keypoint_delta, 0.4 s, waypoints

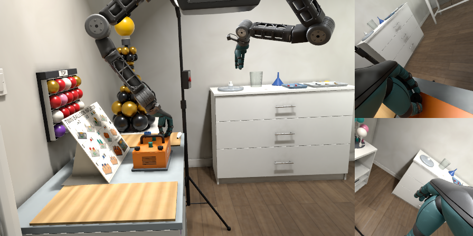R 341 82 1591, 0 100 0, 7 0 100, 96, tips 15 -12 123, 21 106 124, 4 106 125, -13 107 122. L -78 370 1317, -1 100 0, -67 -1 -74, 16, tips 15 -28 124, 24 -60 125, 6 -59 125, -10 -42 56. Base. Camera 476, -1 22 98, 100 6 0

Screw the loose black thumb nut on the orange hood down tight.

R500501500502500500500499501 L501500499506499512492499486t501485496i498508497m500505498r500500500 B500500500
